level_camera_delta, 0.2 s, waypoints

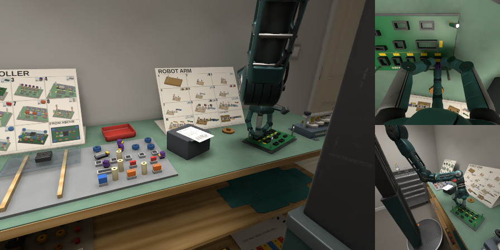R 287 323 757, 0 100 0, -98 0 -18, 13, tips 0 -14 153, 13 8 152, -13 8 152. Base. Camera 365, 1 36 93, 100 -3 0

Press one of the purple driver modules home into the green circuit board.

R500497500500499500507t500496499i504502500m496502500 B500500500
